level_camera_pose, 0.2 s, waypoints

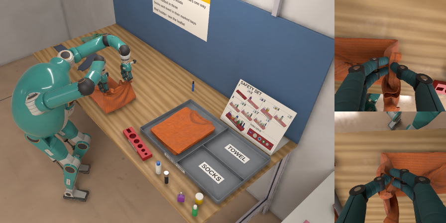R -426 1306 1626, -2 100 2, -64 -3 77, 0, tips 0 -6 143, 12 7 145, -12 8 145. L -283 1308 1749, 0 100 1, 65 1 -76, 1, tips 0 8 143, 12 -10 145, -12 -10 145. Base. Camera 1488, -1 68 74, 100 1 0
R393826656498600502436497577000t500500500i500500500m500500500 L429827687500600501565501424001t500500500i500500500m500500500 B500500500

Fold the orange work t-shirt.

R393826657498600502436497577000t500515492i500488495m500486494 L429827687500600501565501424000t500484492i500513494m500513494 B469530500
